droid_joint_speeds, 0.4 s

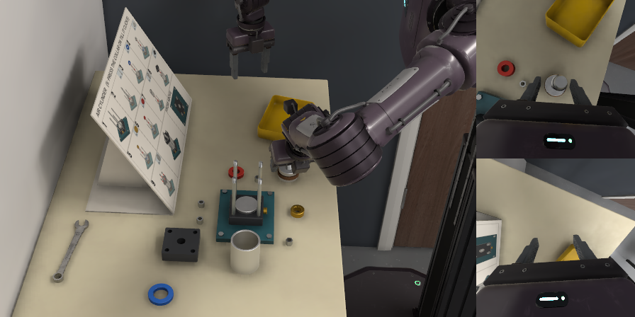R joints 98 52 -128 101 -58 -1 -158, 448 -284 934, 0 0 -100, -91 -43 0, 70. L joints 70 43 -118 114 -22 -20 -114, 348 18 886, 14 -51 -85, -97 -26 0, 59. Torso joints 853. Base. Camera 424 1305 1995, 2 -76 -65, -100 -4 2

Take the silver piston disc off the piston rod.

[0.00, 0.00, 0.00, 0.00, 0.00, 0.00, 0.00, 0.36, 0.00, -0.01, 0.00, -0.01, 0.00, 0.00, 0.00, 0.70, 0.000, 0.000, 0.000, 0.000]
